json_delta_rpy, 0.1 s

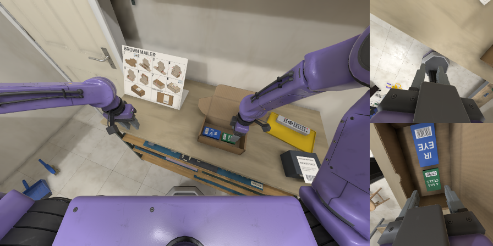R 416 -249 934, 0 0 -100, 94 -33 0, 65. L 403 227 1031, 5 -9 -99, -1 -100 9, 30. Base. Head 0 57. Camera 120 1 1495, 54 0 -84, 0 -100 0

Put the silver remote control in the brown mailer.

{"right": {"position": {"x": -8.8, "y": -21.1, "z": 7.3}, "rotation": {"roll": 0.0, "pitch": 0.1, "yaw": -0.7}}}
